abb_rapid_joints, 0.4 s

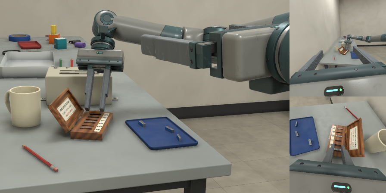R joints 34 68 -17 72 105 -91 106, 577 -577 45, 24 59 -77, 92 -39 0, 29. L joints 44 16 2 116 -87 85 -16, 580 81 332, 20 -98 -7, -98 -20 5, 128. Torso joints 604. Camera 835 662 429, -30 -92 -27, -95 30 3
T_ROB_R: MoveAbsJ [33.7,68.0,-16.7,71.7,104.7,-91.4,106.1], vmax, fine, tool0;
T_ROB_R: g_MoveTo 28.8;
T_ROB_L: MoveAbsJ [44.4,15.6,2.1,116.1,-87.1,85.1,-15.6], vmax, fine, tool0;
T_ROB_L: g_MoveTo 128.0;
Set_torso [603.5];

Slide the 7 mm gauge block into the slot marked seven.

T_ROB_R: MoveAbsJ [36.8,66.5,-19.6,78.5,99.8,-90.5,114.2], vmax, fine, tool0;
T_ROB_R: g_MoveTo 0.0;
